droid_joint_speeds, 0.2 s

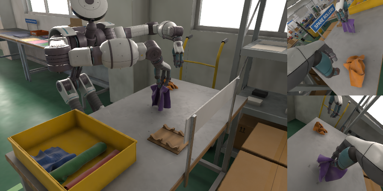R joints 125 36 -90 92 111 -60 -30, 760 -4 1008, -1 -2 -100, 14 99 -2, 0, tips 20 45 154, 31 65 155, 6 64 154. L joints 147 82 -111 116 100 -57 -8, 636 377 1023, -1 0 -100, -77 64 0, 30, tips 22 -33 153, 30 -83 154, 6 -83 154. Torso joints 386. Base. Camera 1386 -961 1465, -56 71 -42, 78 62 1

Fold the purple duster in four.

[-0.03, -0.19, -0.13, -0.09, -0.08, 0.02, -0.02, 1.00, 0.000, 0.000, 0.000, 0.000, 0.000, 0.000, 0.000, 0.000, 0.000, -0.01, 0.00, -0.01, 0.00, -0.01, 0.01, 0.01, 0.75, 0.000, 0.000, 0.000, 0.000, 0.000, 0.000, 0.000, 0.000, 0.000, 0.005, 0.000, 0.000, 0.00]
